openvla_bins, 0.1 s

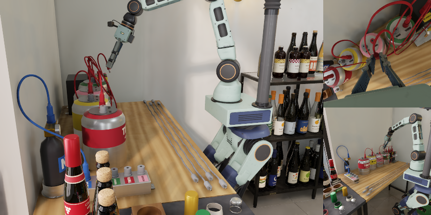R -242 -208 1453, -44 89 16, 4 -16 99, 16. Base. Camera 551, 0 -96 -29

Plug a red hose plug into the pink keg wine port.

113 131 125 133 118 138 0 128 128 128
